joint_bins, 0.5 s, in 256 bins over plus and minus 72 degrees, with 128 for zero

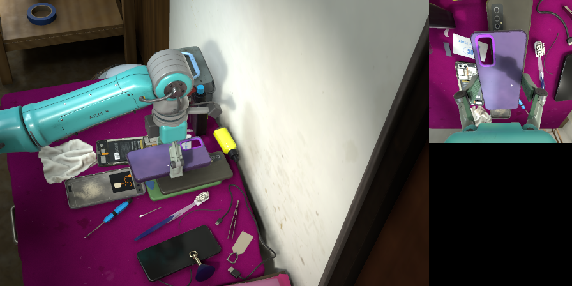R joints 1 39 67 0 -106 -4, 1006 -8 58, 0 -1 -100, 6 -100 1, 79. Camera 792 -790 1044, 24 61 -75, 95 -30 7

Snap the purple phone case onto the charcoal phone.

130 141 98 128 145 126 178
